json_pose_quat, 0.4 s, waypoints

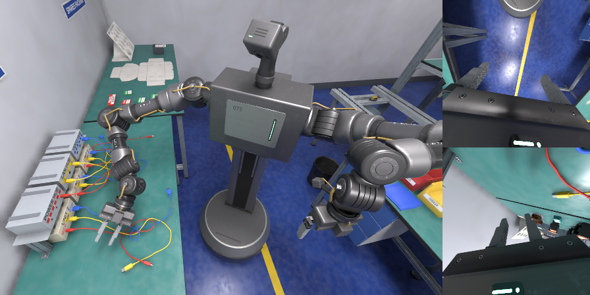R 616 -374 121, 85 -8 -52, -25 80 -54, 36. L 400 291 313, 0 0 -100, -49 87 0, 110. Camera 735 77 883, -67 -22 -71, -35 93 5
{"right": {"position": [0.616, -0.374, 0.121], "rotation": [0.451, -0.253, 0.835, -0.187], "gripper": 0.036}, "left": {"position": [0.400, 0.291, 0.313], "rotation": [0.002, -0.252, 0.968, 0.000], "gripper": 0.110}}

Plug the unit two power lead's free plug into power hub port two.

{"right": {"position": [0.622, -0.305, 0.095], "rotation": [0.381, -0.460, 0.798, -0.080]}, "left": {"position": [0.401, 0.292, 0.312], "rotation": [0.001, -0.251, 0.968, 0.000]}}
